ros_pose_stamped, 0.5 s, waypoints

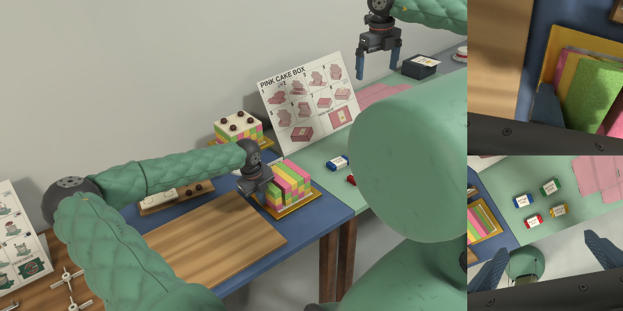R 790 -463 1143, 1 0 -100, 0 -100 0, 110. L 774 -45 810, 3 -17 -98, 19 -97 17, 0. Camera -81 269 1642, 79 -22 -58, -35 -93 -12
right_pose: {position: {x: 0.7904, y: -0.4625, z: 1.1428}, orientation: {x: -1.000, y: 0.000, z: -0.003, w: 0.002}}
right_gripper: {position: 0.1100}
left_pose: {position: {x: 0.7740, y: -0.0450, z: 0.8099}, orientation: {x: 0.991, y: 0.097, z: 0.007, w: 0.087}}
left_gripper: {position: 0.0000}

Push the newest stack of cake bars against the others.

right_pose: {position: {x: 0.7907, y: -0.4625, z: 1.1425}, orientation: {x: -1.000, y: 0.000, z: -0.002, w: 0.002}}
left_pose: {position: {x: 0.7767, y: -0.0577, z: 0.8096}, orientation: {x: 0.991, y: 0.097, z: 0.007, w: 0.088}}
left_gripper: {position: 0.0001}
